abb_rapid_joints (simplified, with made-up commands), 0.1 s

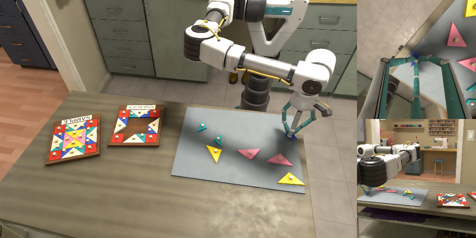R joints 101 13 -93 87 -84 88 -30, 497 93 32, 0 0 -100, 24 -97 0, 7, tips 0 -11 198, 8 5 198, -8 5 198. Torso joints 288. Base. Camera 1143 -126 758, -65 -21 -73, -23 97 -7
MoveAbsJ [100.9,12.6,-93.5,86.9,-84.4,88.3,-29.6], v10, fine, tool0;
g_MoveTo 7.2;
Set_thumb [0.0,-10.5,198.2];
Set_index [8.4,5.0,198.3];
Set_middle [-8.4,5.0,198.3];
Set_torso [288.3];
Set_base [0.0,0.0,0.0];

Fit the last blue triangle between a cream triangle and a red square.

MoveAbsJ [102.4,13.8,-92.5,87.3,-83.0,89.8,-27.5], v100, fine, tool0;
g_MoveTo 0.0;
Set_thumb [0.0,-5.4,196.7];
Set_index [1.4,0.8,195.8];
Set_middle [-0.5,0.8,195.3];
